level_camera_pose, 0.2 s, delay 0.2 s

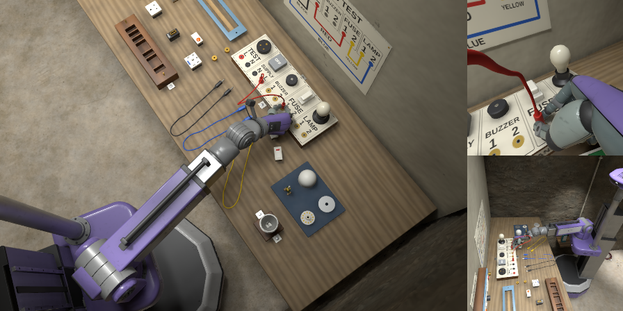R 83 1333 568, 10 66 74, 99 3 -17, 0, tips 17 41 121, 16 62 122, 7 33 71, -8 29 64, -17 30 57. Base. Camera 1391, -5 96 29, 100 6 0
R521833392510566574599503483000t500500500i500500500m500500500r500500500l500500500 B500500500

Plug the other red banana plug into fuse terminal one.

R521836392510567574599504483000t502530483i506467486m500500499r500500499l501500501
